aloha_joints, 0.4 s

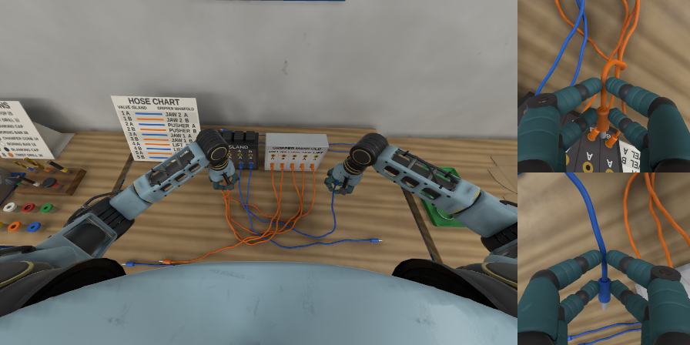R joints 29 63 -50 114 61 -84 -19, 400 -285 1000, 1 -1 -100, 47 88 0, 2, tips 19 -9 130, 19 10 130, -19 13 131, -19 -11 131. L joints 32 30 -52 106 43 -101 -8, 415 123 999, 1 1 -100, -48 88 0, 2, tips 19 9 130, 19 -9 130, -19 -13 131, -19 11 131. Torso joints 892. Base. Head 0 60. Camera 121 -1 1576, 51 0 -86, 0 -100 0
[0.560, 0.529, -0.905, 1.858, 0.753, -1.770, -0.135, 0.02, 0.019, 0.009, 0.130, 0.019, -0.009, 0.130, -0.019, -0.013, 0.131, -0.019, 0.011, 0.131, 0.513, 1.094, -0.871, 1.983, 1.057, -1.473, -0.328, 0.02, 0.019, -0.009, 0.130, 0.019, 0.010, 0.130, -0.019, 0.013, 0.131, -0.019, -0.011, 0.131, 0.892, 0.000, 0.000, 0.000, 0.002, 1.039]

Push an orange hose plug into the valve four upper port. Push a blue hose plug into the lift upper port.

[0.674, 0.420, -1.002, 1.726, 0.782, -1.735, -0.427, 0.00, 0.019, -0.007, 0.122, 0.019, 0.015, 0.116, -0.019, 0.014, 0.117, -0.019, -0.015, 0.117, 0.624, 0.923, -0.947, 1.893, 1.005, -1.542, -0.589, 0.00, 0.019, 0.007, 0.122, 0.019, -0.014, 0.117, -0.019, -0.015, 0.116, -0.019, 0.016, 0.116, 0.892, 0.000, 0.000, 0.000, 0.002, 1.038]
